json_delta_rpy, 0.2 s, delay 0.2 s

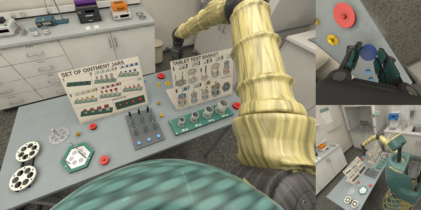R 918 -451 956, 0 -1 -100, 60 -80 1, 44. Base. Head -20 51. Camera 122 -26 1602, 59 -21 -78, -34 -94 0

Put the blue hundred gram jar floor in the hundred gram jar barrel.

{"arm": {"position": {"x": -20.2, "y": -6.7, "z": 41.4}, "rotation": {"roll": 0.1, "pitch": 0.0, "yaw": -1.3}, "grip": 0.31}}
